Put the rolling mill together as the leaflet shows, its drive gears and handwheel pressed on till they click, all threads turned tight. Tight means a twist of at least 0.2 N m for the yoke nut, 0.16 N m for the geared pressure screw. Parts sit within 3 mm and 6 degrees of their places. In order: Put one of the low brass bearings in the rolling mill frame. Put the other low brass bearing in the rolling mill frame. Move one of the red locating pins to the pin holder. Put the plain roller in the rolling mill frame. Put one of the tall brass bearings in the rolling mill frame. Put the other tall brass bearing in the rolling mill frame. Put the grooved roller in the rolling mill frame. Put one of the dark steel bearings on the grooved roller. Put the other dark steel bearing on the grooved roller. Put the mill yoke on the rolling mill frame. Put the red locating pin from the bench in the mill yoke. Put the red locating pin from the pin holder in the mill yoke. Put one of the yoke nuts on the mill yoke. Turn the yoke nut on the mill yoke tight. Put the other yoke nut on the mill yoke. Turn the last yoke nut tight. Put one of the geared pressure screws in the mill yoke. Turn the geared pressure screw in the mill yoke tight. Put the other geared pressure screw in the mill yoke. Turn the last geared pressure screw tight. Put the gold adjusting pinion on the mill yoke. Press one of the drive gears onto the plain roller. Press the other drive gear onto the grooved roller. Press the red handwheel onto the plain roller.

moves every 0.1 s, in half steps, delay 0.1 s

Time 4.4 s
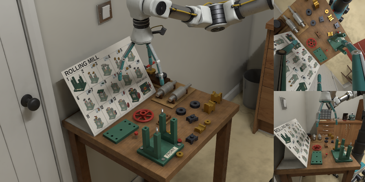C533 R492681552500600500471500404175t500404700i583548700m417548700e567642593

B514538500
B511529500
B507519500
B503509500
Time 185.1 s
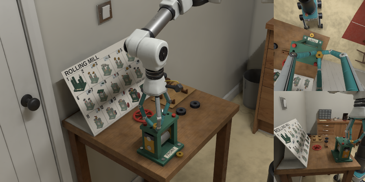C533 R504704504500600499421499438021t500483699i514508700m485508699e547607580

R502508496
hold
hold
R502500498
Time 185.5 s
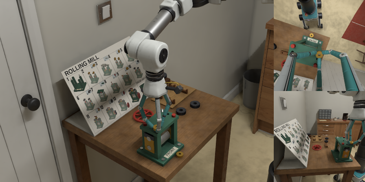C533 R504705504500600498421499438021t500483699i514508700m485508699e547608579

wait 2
R502500498500512500500
R502500498500526500500
R502500498500556500500i483487493m515489494
R502500498500584500500
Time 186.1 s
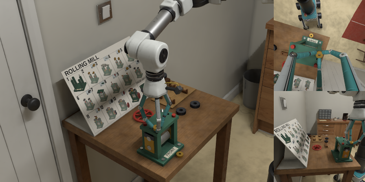C533 R504705504500600498417499444021t500484699i515508700m485508699e547608580

R502500498500616500500
R502500498500638500500e500498500
R500500498500652500500
R500500498500658500500
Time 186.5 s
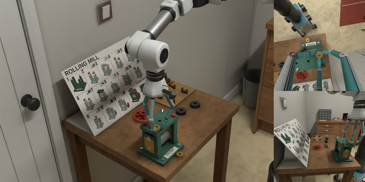C533 R505705504499600498400499502020t500484699i515507700m485507699e547608580

R500500498500660500500i481490492m514492495
R500500498500662500500
R500500498500662500500e500498500
R500500498500662500500
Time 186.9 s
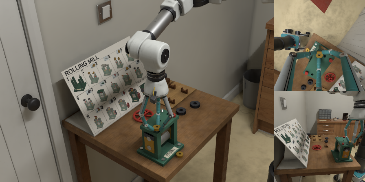C533 R505705504499600499428500569020t500483699i515507700m485506699e547608579

R500500498500662500500m515493495
R500500498500662500500
R500500498500662500500i482489493m516494495
R502500500500662500500
